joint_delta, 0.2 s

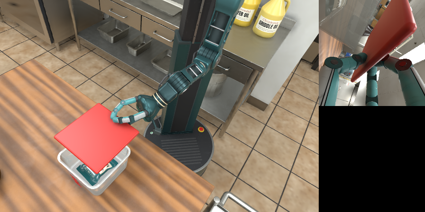R joints 43 3 103 -23 -60 29, 391 -429 137, 36 -93 0, 0 0 100, 4, tips 0 -18 152, 6 4 148, -6 3 151. Torso joints 811. Camera 859 -409 752, -63 16 -76, 14 99 10

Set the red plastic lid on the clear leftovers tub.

R459520461468501548520t500529482i476486479m531482471
